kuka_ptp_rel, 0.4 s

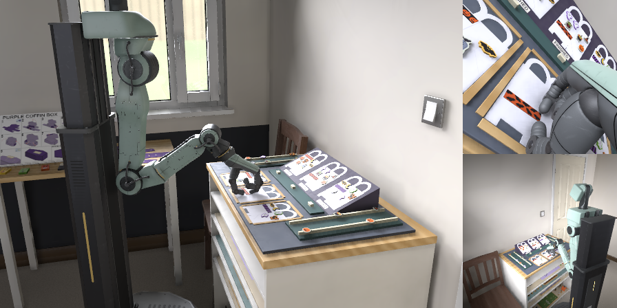R joints 3 -14 140 3 -88 -22, 443 2 11, 6 -18 -98, 96 29 0, 6, tips 22 38 128, 24 75 131, 8 52 88, -13 49 78. Torso joints 601. Base. Camera 495 -1429 619, -7 95 -30, 100 7 -2

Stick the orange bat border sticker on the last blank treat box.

PTP_REL {A1 2.05, A2 0.53, A3 -0.44, A4 1.27, A5 -0.21, A6 -1.66}
GRIP(5.9)
